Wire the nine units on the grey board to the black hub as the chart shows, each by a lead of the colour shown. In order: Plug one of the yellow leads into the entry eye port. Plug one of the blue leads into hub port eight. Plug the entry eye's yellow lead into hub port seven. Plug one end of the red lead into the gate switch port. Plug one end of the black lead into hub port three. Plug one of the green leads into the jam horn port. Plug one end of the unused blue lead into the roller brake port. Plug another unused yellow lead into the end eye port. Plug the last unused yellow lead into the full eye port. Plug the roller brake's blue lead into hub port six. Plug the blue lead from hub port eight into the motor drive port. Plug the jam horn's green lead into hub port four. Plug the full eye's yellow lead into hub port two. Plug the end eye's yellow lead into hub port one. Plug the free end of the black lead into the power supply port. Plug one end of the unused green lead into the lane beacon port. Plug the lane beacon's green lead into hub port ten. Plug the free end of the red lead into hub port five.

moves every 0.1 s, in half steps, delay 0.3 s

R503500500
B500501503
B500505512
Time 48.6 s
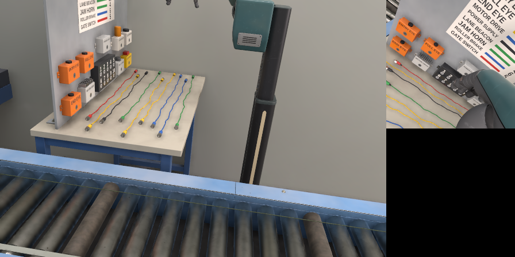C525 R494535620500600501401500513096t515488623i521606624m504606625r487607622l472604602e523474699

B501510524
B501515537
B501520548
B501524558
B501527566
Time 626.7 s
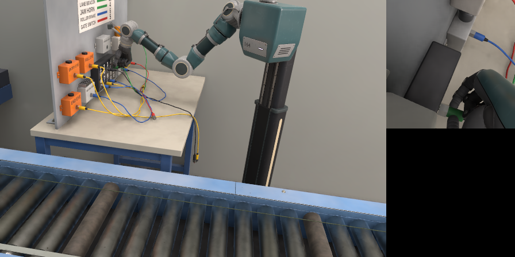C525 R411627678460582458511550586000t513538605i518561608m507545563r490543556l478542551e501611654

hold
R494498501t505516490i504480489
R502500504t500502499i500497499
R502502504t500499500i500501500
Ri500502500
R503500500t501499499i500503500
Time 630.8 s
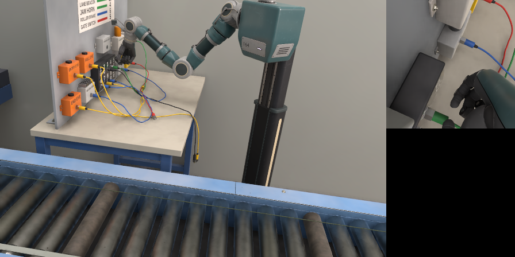C525 R416622681460581458510550586009t517530606i518564608m506544574r490540566l479539560e502612656

hold
hold
R514486505499498502500t500497500i500502500
R522474511500494503500e507502520
R525472514505484506500
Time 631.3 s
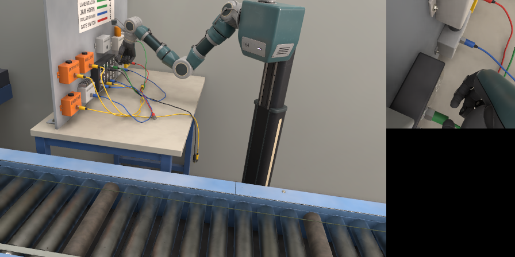C525 R416622681460581458510550586009t517530606i518564608m506544574r490540566l479539560e502612656

R523480510509472512500
R524486505512466514500
R528486503513466515500
R530486503513468515500
R532488501513468515500
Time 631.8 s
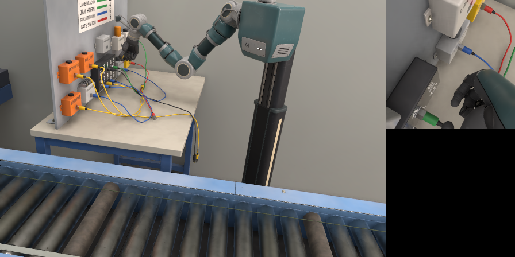C525 R420617683461581456495546589013t517527606i518566608m506544574r490540566l479539560e508615661

R533490500515470517500
R536492499515470517500
R537492498518470516500
R540492498518470516500
R540492498519472515500
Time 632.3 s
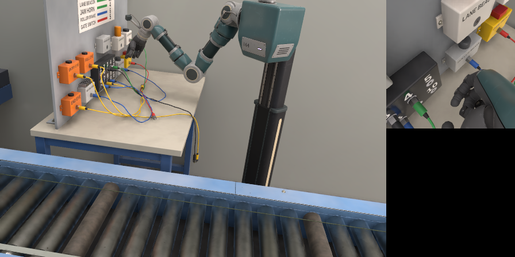C525 R428614684463582456464531588013t517527606i518566608m506544574r490540566l479539560e520620665

R541494496521474516500
R541496496523474515500
R542496497523476515500e572506517
R542496497525476514500
R541498496527478513500
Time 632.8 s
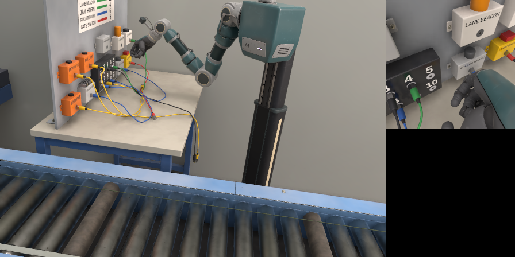C525 R437613683462584461440509579013t517527606i518566608m506544574r490540566l479539560e536624668

R538500496529478512500
R536502499530480510500
R533504503531482509500
R531508506532484507500
R524512508535484504500
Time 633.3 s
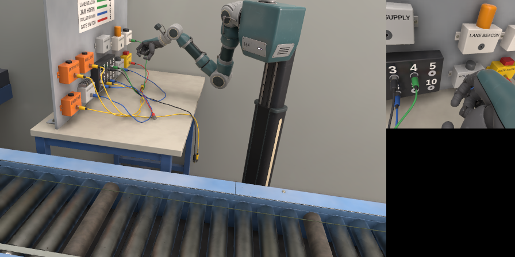C525 R447613683459587475425483564013t517527606i518566608m506544574r490540566l479539560e555624672

R516518509536486502500
R506522509536486499500e537480534
R501524508537488498500e530472546
R497524508535490497500e518478539
R496526505535490494500
